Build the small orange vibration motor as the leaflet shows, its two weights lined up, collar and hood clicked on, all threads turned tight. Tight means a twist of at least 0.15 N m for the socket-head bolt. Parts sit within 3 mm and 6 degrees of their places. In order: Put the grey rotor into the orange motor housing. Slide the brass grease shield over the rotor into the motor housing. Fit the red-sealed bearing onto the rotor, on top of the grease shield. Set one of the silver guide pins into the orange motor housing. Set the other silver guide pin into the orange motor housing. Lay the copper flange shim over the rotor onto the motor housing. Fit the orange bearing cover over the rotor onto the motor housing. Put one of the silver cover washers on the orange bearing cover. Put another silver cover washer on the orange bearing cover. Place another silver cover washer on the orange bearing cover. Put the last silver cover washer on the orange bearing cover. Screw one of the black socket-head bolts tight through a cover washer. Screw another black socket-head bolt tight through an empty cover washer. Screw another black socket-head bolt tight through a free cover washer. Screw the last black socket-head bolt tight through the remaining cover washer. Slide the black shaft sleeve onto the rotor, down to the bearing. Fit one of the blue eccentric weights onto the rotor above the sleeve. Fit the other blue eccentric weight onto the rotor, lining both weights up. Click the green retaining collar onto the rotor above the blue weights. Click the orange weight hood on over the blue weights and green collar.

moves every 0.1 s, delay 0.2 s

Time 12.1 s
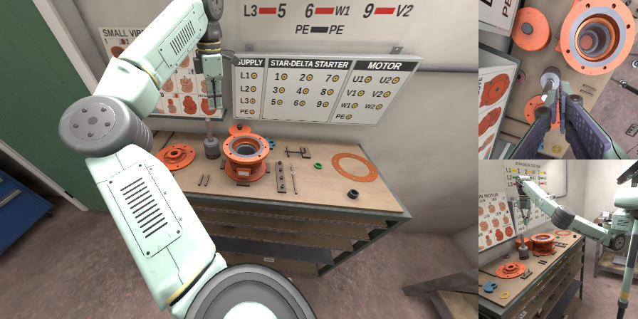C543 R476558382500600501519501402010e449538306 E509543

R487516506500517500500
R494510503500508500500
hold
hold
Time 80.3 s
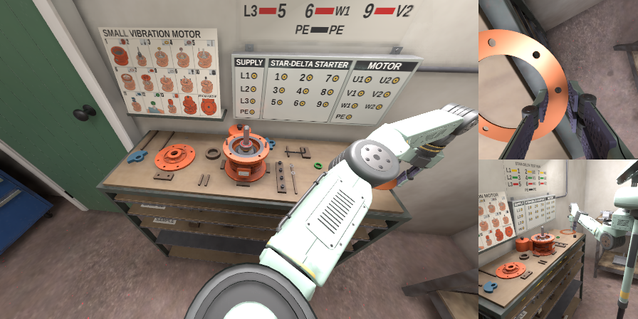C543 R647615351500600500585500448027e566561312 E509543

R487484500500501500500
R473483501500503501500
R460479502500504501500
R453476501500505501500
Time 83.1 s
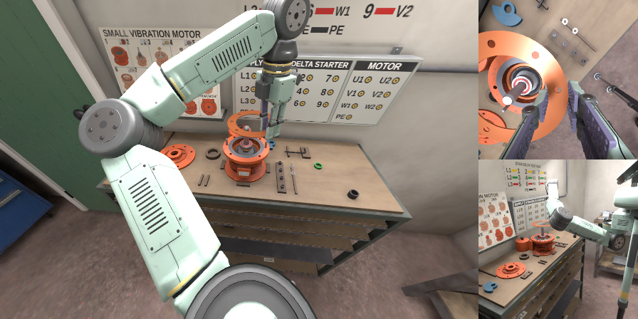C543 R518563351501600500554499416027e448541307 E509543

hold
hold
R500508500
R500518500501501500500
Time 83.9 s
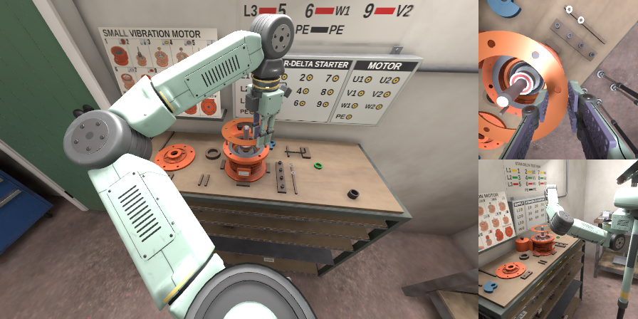C543 R516573351500600500553500415027e444545306 E509543

R500507499
hold
hold
hold
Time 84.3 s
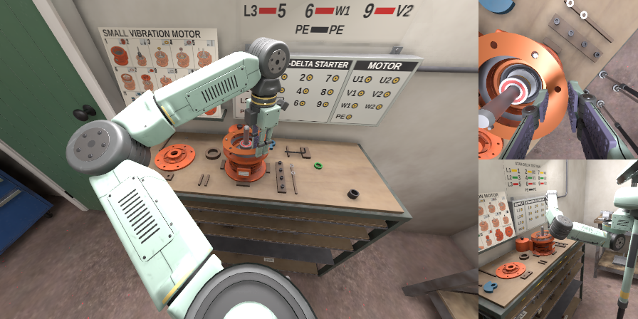C543 R516580351500600501552501414027e443548306 E509543

R500501500
R500503501
R500504501
R500504500
R500504499501500501500
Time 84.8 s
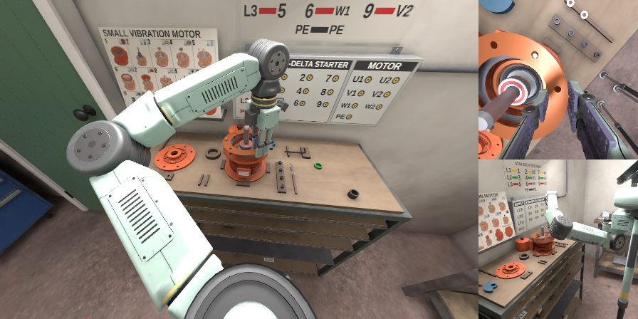C543 R516581351500600501552501414027e443548306 E509543

R500504500
R500504500e499498498
R500504500e498494495
R500504500e498492494
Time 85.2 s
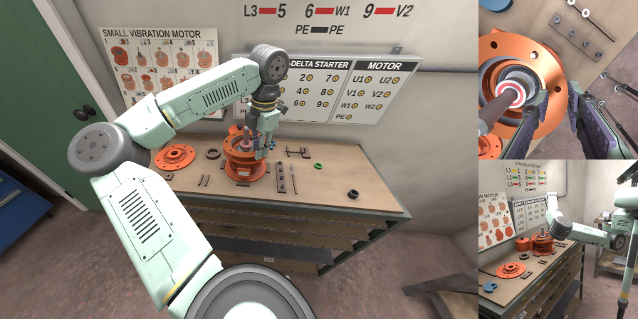C543 R516583351500600501552501414027e442549306 E509543

R500504500e499492495
R500504500e499496497
R499504500499500499500e499501499
R500503500
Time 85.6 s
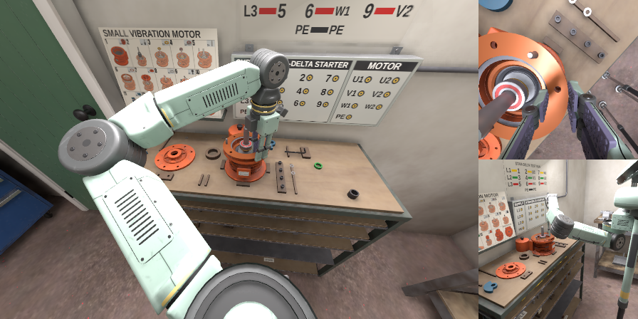C543 R516585351499600503552503414027e442546304 E509543

R500502500
hold
hold
R500501500499500500510
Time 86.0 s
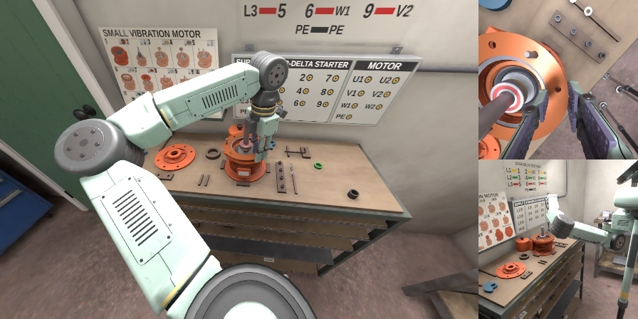C543 R516585351500600502552502414027e442546303 E509543

hold
hold
R500500500499500499500
hold
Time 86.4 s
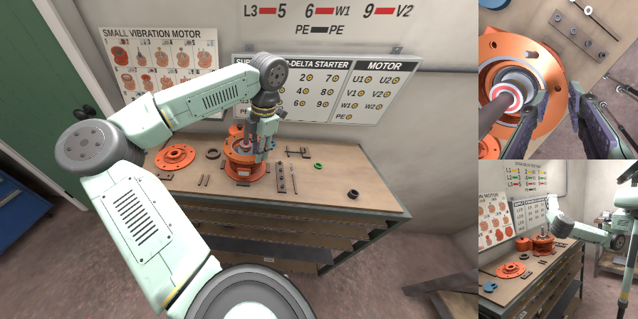C543 R516586351499600502552502414037e442546304 E509543

hold
R500487500
R500472500
R500459500
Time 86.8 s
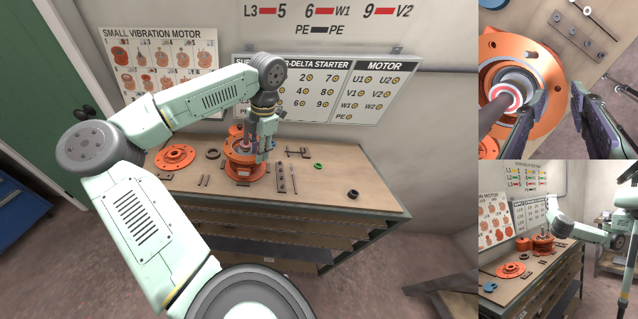C543 R516585351500600501552501414037e442545303 E509543

R499453501500501500540
R489453504500501500540
R478461508500501501540
R464476513500502501536
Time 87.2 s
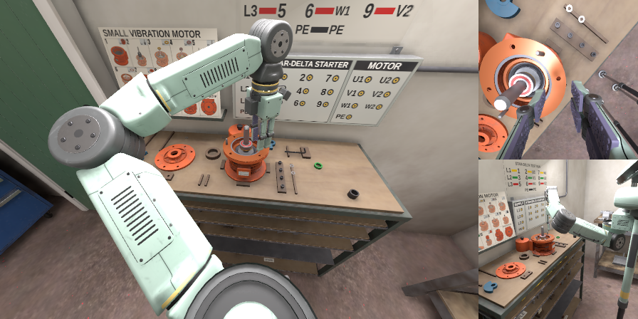C543 R515567352500600501551501414039e446537302 E509543

R455492516
R449501518499501500500
R450505517500501500500
R451510517500502500500e486501483
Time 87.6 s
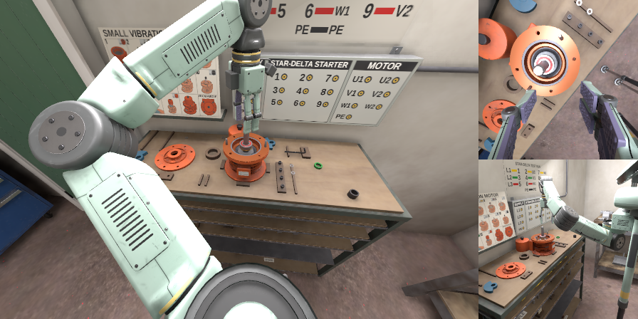C543 R498558357500600501549501413071e442538298 E509543

R453515517e487501483
R454521516500501501500e487509489
R457527515500501501500e487514492
R459529515501501501500e490506490
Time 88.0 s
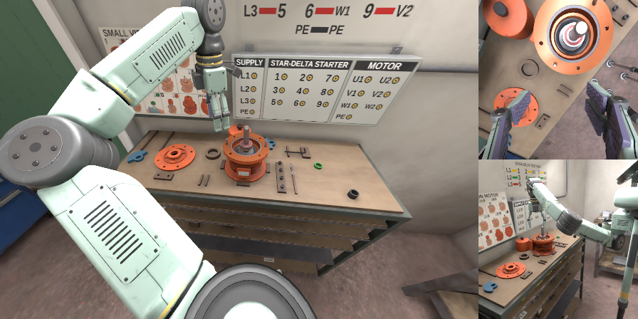C543 R477563364501600500547500412078e436541293 E509543

R460530514501502501500e490508490
R459531514e491513495
R460532515500501500500
R459533514500501500500
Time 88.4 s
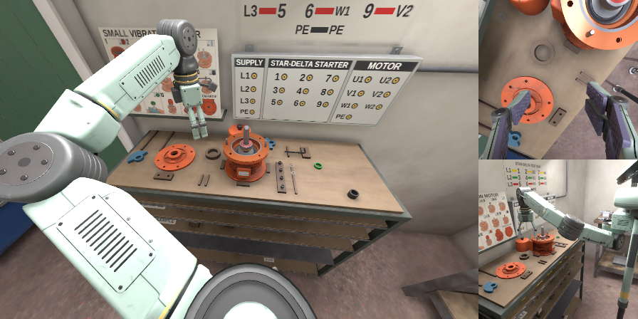C543 R459576370500600500545500411078e431546289 E509543

R460532514
R461531514500501501500
R463531514500502501500
R472529511
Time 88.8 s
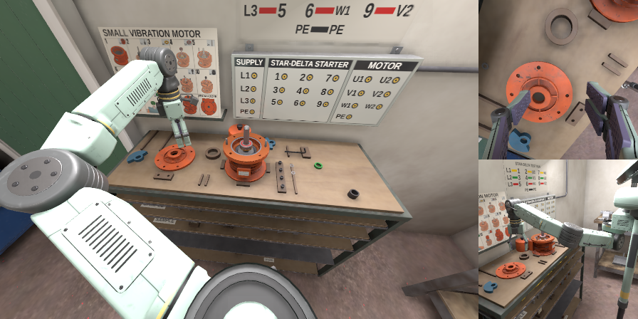C543 R441590376500600500544500410078e429554290 E509543

R482525507
R492514503
hold
hold
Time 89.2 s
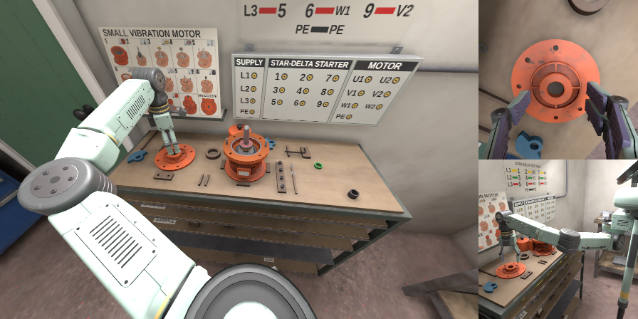C543 R430602380500600499542499409078e428559291 E509543

hold
R500509501500500500492
R499517501
R499518500
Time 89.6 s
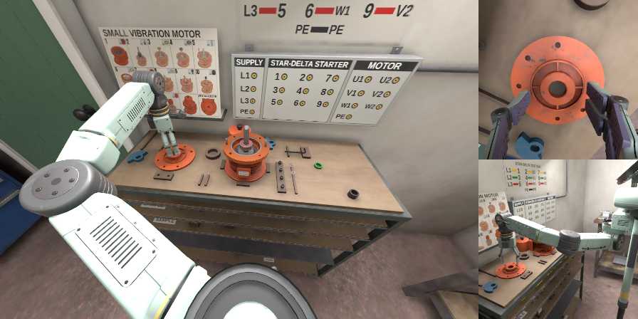C543 R430602380500600500542500409078e428560291 E509543

R499514499
R500508500
hold
hold
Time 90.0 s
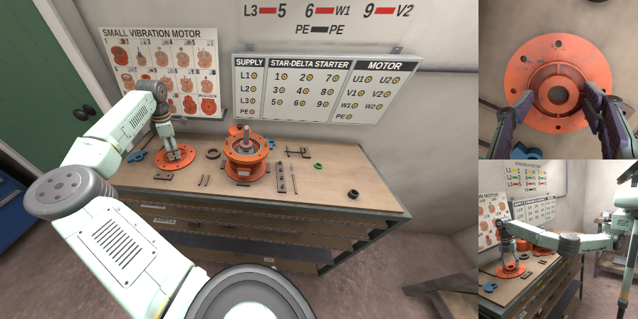C543 R429609380500600500542500409070e427563291 E509543

R500500500500500500470
hold
hold
hold
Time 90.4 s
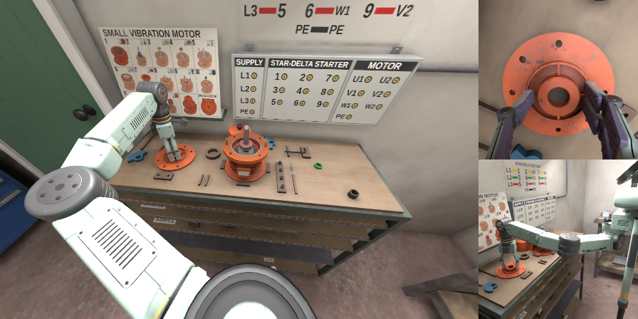C543 R429609380500600500542500409065e427563291 E509543

R500500500
hold
hold
hold
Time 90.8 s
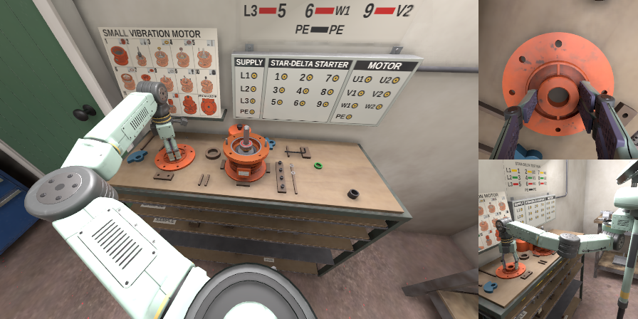C543 R430609380500600500542500409058e427563291 E509543

hold
hold
R500494500
R501487500500501500500
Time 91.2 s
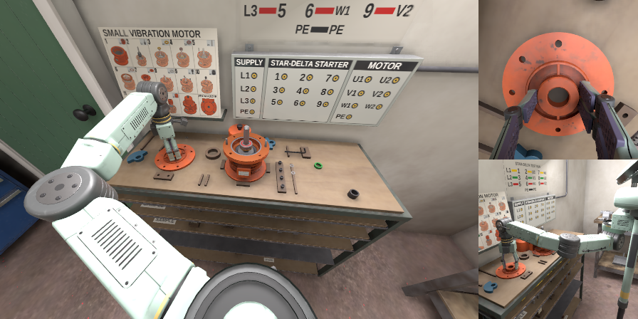C543 R430609380500600500542500409058e427563291 E509543

R507477499501505500500
R514466497501510500500
R521453495501515500500
R526449494500517500500
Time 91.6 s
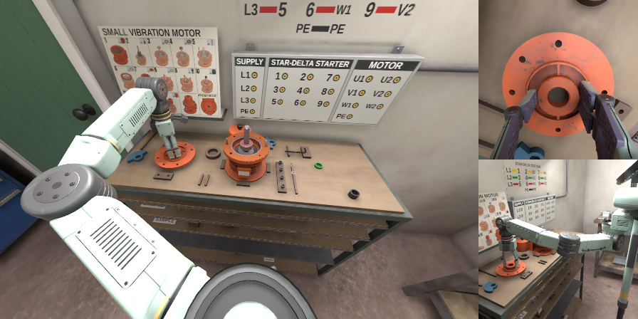C543 R432603379500600500535500406058e428559290 E509543

R528449494500518500500
R528452494500519500500
R529454494501519500500
R531456493501519500500
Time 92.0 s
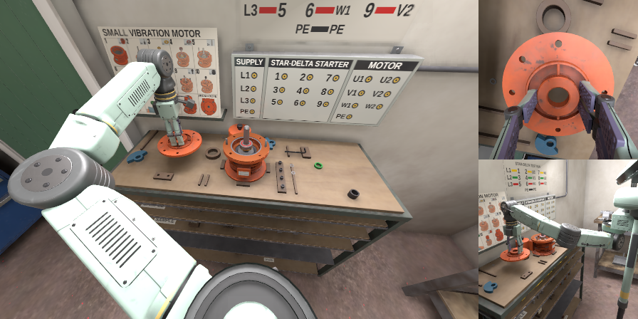C543 R444584377500600500508500400058e432550292 E509543

R535459492500519500500
R539463492500519500500
R542468492500519501500
R544471491500519500500
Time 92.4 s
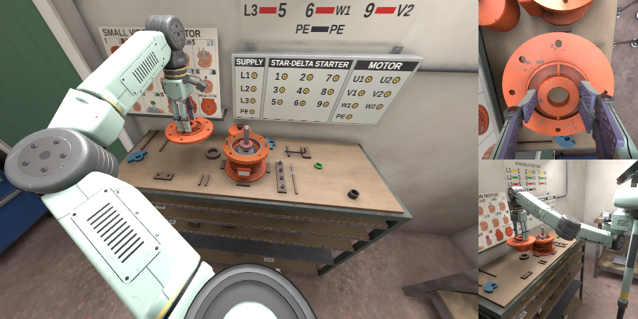C543 R459568374500600500479500402058e436543294 E509543

R546475490500519500500
R547478490500519500500
R547483490500519500500
R548486490500518500500
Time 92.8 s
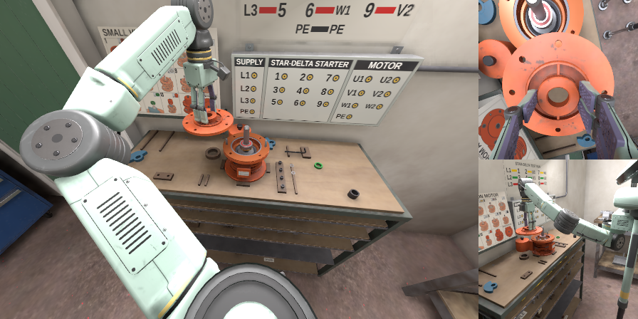C543 R479559371499600500451500413058e443538299 E509543

R549490489500519500500
R547494490501518500500
R536500492501513500500
R524505494500509499500
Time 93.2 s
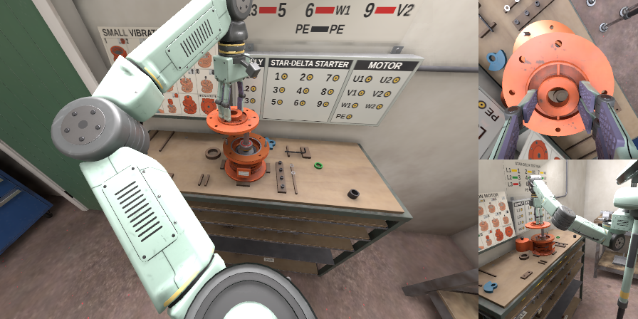C543 R500557367499600501429500430058e449537305 E509543

R510503497
R503498499
R500494499500500500500
hold
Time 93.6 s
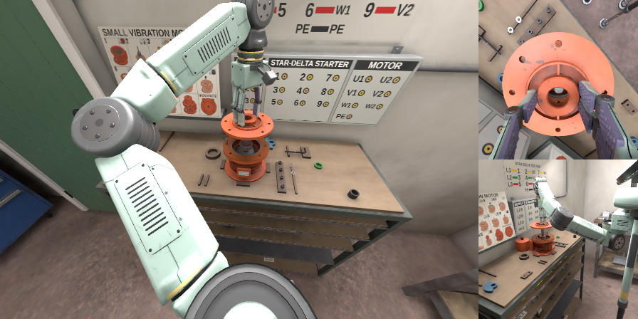C543 R507560366500600500423500436058e450538307 E509543

R499495499
R499497499
R499498499
R499501499
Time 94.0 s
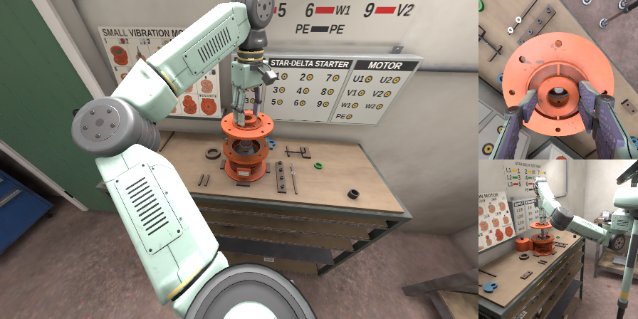C543 R506560366500600500423500436058e450538307 E509543

R499503499
R500507499
R500511499
R500515499
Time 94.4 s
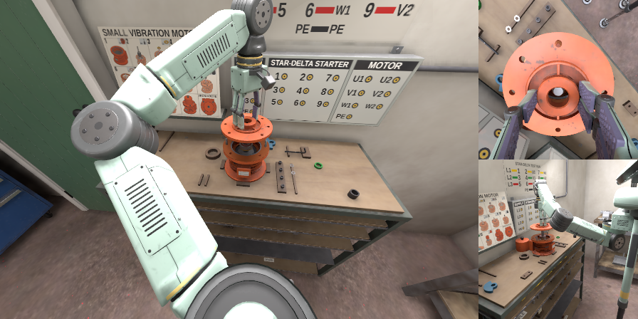C543 R506564366500600500423500436058e449540307 E509543

R500516499
R500512499
R500506499
R500500499
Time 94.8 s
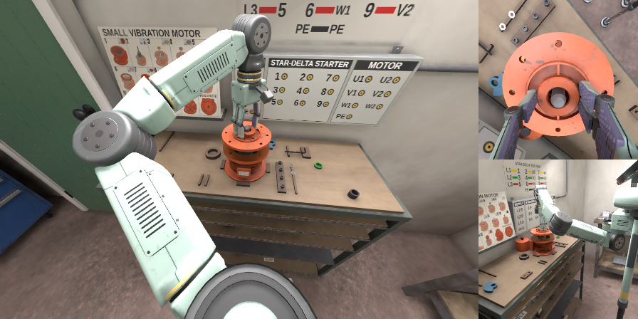C543 R506572366500600500423500436058e446545307 E509543

hold
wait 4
R499494498
hold
hold
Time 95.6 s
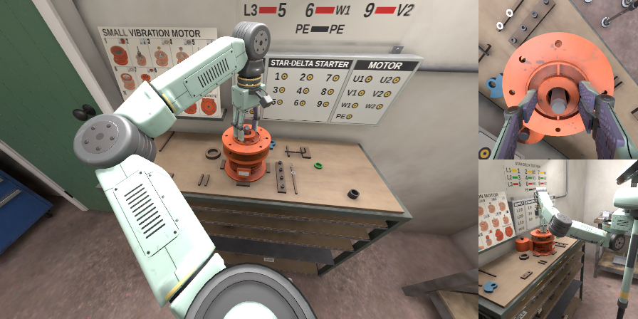C543 R506574366500600500423500436058e446546307 E509543

R501494499
hold
R500495499
R499498499
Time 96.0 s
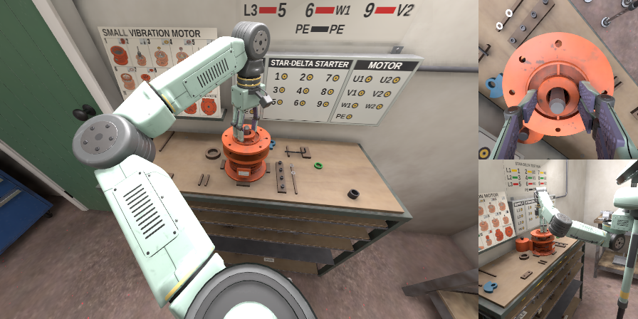C543 R506574366500600500423500436058e446545307 E509543

R499500499
R500501499e498500498
R500501499e499499499
R500502500
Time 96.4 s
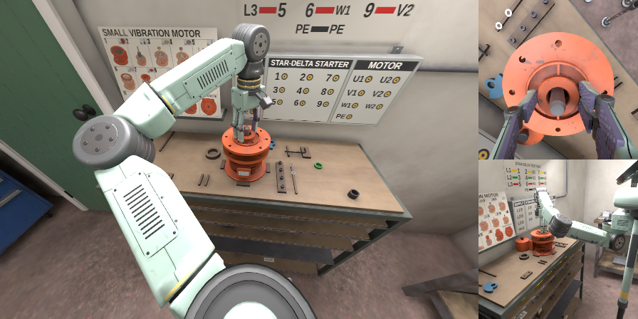C543 R506575366501600500423501436058e445546307 E509543

R500502500
R500502499
R500503498
R501505499
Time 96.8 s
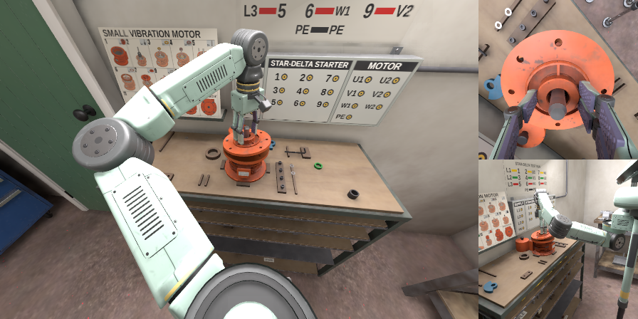C543 R506577366501600501423501436058e444548307 E509543

R500495500499500501500
R500495499
R501495499
hold
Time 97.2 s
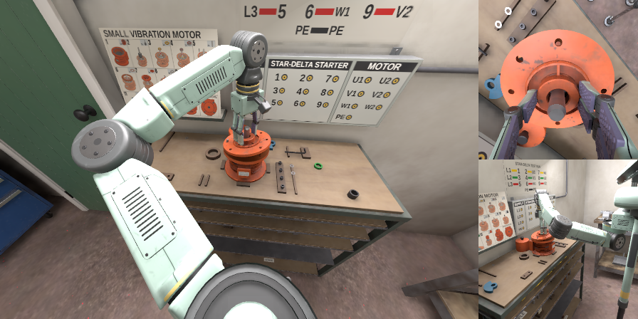C543 R506577366501600501423501436058e444547307 E509543

hold
hold
R501493498502500503500
R501492498504499505500
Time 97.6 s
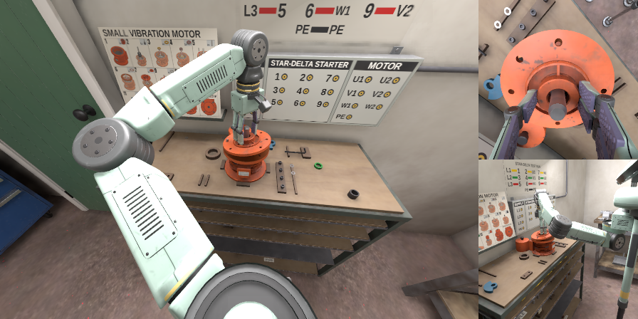C543 R506577366501600501423501436058e444547307 E509543

R501490498505499507500
R501489498506500507500
R501489498506500506500
R501488498505500505500
